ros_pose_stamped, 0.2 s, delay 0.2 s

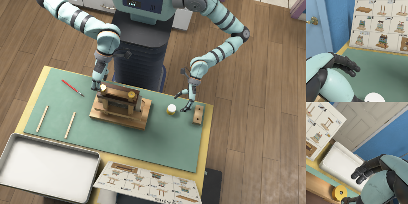R 542 -57 354, 0 0 -100, 97 -25 0, 35, tips 12 16 104, 20 63 106, 5 63 105. L 435 282 109, 42 -55 -72, -80 -60 -1, 62, tips 12 -2 104, 20 -77 105, 6 -77 105. Base. Camera 999 161 1312, -41 -1 -91, -21 97 9
right_pose: {position: {x: 0.5420, y: -0.0565, z: 0.3541}, orientation: {x: 0.792, y: 0.610, z: -0.001, w: 0.000}}
right_gripper: {position: 0.0349}
right_thumb: {thumb_x: 0.0123, thumb_y: 0.0156, thumb_z: 0.1043}
right_index: {index_x: 0.0196, index_y: 0.0630, index_z: 0.1058}
right_middle: {middle_x: 0.0052, middle_y: 0.0633, middle_z: 0.1054}
left_pose: {position: {x: 0.4347, y: 0.2816, z: 0.1094}, orientation: {x: 0.827, y: -0.418, z: 0.339, w: 0.164}}
left_gripper: {position: 0.0618}
left_thumb: {thumb_x: 0.0122, thumb_y: -0.0023, thumb_z: 0.1045}
left_index: {index_x: 0.0202, index_y: -0.0767, index_z: 0.1051}
left_middle: {middle_x: 0.0056, middle_y: -0.0767, middle_z: 0.1053}
base: {forward: 0.0000, left: 0.0000, turn_left: 0.000}

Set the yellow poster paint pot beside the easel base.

right_pose: {position: {x: 0.5424, y: -0.0563, z: 0.3544}, orientation: {x: 0.792, y: 0.610, z: -0.001, w: 0.001}}
right_thumb: {thumb_x: 0.0118, thumb_y: 0.0149, thumb_z: 0.1043}
right_index: {index_x: 0.0195, index_y: 0.0629, index_z: 0.1058}
right_middle: {middle_x: 0.0052, middle_y: 0.0631, middle_z: 0.1054}
left_pose: {position: {x: 0.4279, y: 0.2740, z: 0.0961}, orientation: {x: 0.837, y: -0.392, z: 0.346, w: 0.164}}
left_gripper: {position: 0.0615}
left_thumb: {thumb_x: 0.0122, thumb_y: -0.0031, thumb_z: 0.1044}
left_index: {index_x: 0.0202, index_y: -0.0768, index_z: 0.1051}
left_middle: {middle_x: 0.0055, middle_y: -0.0769, middle_z: 0.1052}
